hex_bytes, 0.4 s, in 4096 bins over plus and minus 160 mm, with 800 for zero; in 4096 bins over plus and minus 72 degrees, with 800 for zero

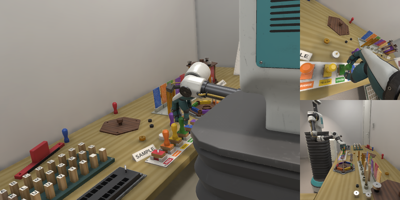R 79 461 1103, 1 100 0, -44 0 90, 32, tips 15 23 125, 23 70 125, 7 70 125, -10 41 66, -21 39 59. Base. Camera 546, -3 32 95, 99 10 0

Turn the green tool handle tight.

8007FD7FC8007FD381AA8800800800800800800800800800800800800800800800800800800
